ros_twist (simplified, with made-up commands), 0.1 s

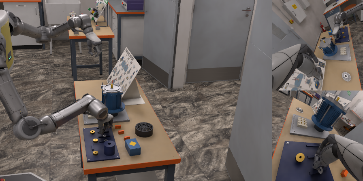R 584 -160 19, -5 6 -100, 57 82 2, 1, tips 18 38 122, 19 64 124, 7 47 74, -11 43 66. L 580 273 308, 0 0 -100, -62 78 0, 8, tips 17 -34 123, 18 -68 124, 7 -47 80, -11 -44 71. Base. Camera 413 -1610 963, 21 88 -43, 98 -22 4

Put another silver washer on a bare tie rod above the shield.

right_twist: {linear: {x: 0.000, y: 0.006, z: 0.005}, angular: {x: 0.00, y: 0.00, z: 0.00}}
right_gripper: {position: 0.000}
right_thumb: {thumb_x: 0.000, thumb_y: 0.000, thumb_z: 0.000}
right_index: {index_x: 0.000, index_y: 0.000, index_z: 0.000}
right_middle: {middle_x: 0.000, middle_y: 0.000, middle_z: 0.000}
right_ring: {ring_x: 0.000, ring_y: 0.000, ring_z: 0.000}
left_twist: {linear: {x: -0.008, y: 0.016, z: 0.000}, angular: {x: 0.00, y: 0.00, z: 0.00}}
left_gripper: {position: 0.007}
left_thumb: {thumb_x: 0.000, thumb_y: 0.000, thumb_z: 0.000}
left_index: {index_x: 0.000, index_y: 0.000, index_z: 0.000}
left_middle: {middle_x: 0.000, middle_y: 0.000, middle_z: 0.000}
left_ring: {ring_x: 0.000, ring_y: 0.000, ring_z: 0.000}
cmd_vel: {linear: {x: 0.000, y: 0.000}, angular: {z: 0.00}}
